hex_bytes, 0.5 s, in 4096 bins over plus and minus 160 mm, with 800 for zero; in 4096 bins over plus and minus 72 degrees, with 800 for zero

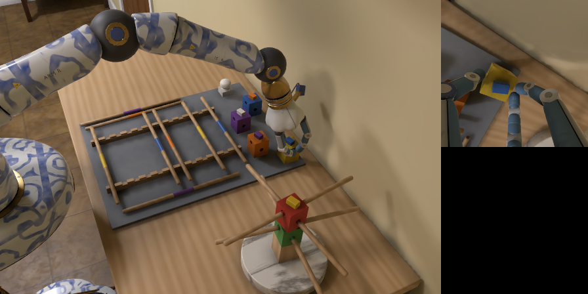R 183 745 788, 32 95 -3, 41 -17 -90, 36, tips 0 -58 147, 9 5 147, -9 5 147. Base. Camera 807, 0 68 73, 100 0 0

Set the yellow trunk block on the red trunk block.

7D97F08677FF7FE802CA08008987FD7E77F680081F7F2800800800800
